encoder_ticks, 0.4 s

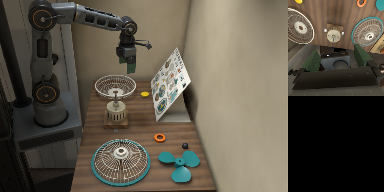R joints 4 0 107 0 73 -4, 431 -23 346, 0 0 -100, 0 -100 0, 94. Torso joints 543. Base. Camera 55 -1018 901, 35 75 -56, 92 -40 5
2088,2051,3264,2048,2877,2008,94,543,0,0,2048

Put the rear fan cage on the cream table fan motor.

2086,2048,3266,2048,2877,2010,94,543,47,-2,1992
